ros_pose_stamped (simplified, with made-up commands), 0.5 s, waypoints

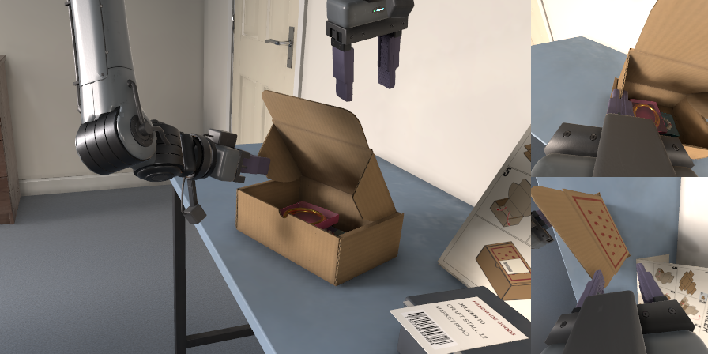R 241 -77 280, 27 10 -96, 93 -28 24, 59. L 204 99 118, 96 4 -27, 5 -100 3, 2. Base. Camera -322 -516 382, 62 71 -33, 76 -65 5
right_pose: {position: {x: 0.2410, y: -0.0770, z: 0.2803}, orientation: {x: 0.788, y: 0.598, z: 0.141, w: 0.043}}
right_gripper: {position: 0.0595}
left_pose: {position: {x: 0.2042, y: 0.0988, z: 0.1179}, orientation: {x: -0.796, y: -0.030, z: -0.605, w: 0.004}}
left_gripper: {position: 0.0019}
base: {forward: 0.0000, left: 0.0000, turn_left: 0.000}

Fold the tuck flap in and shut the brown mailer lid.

right_pose: {position: {x: 0.2469, y: -0.0237, z: 0.2623}, orientation: {x: 0.707, y: 0.704, z: 0.055, w: 0.048}}
left_pose: {position: {x: 0.2046, y: 0.0984, z: 0.1164}, orientation: {x: -0.798, y: -0.031, z: -0.602, w: 0.002}}
left_gripper: {position: 0.0000}
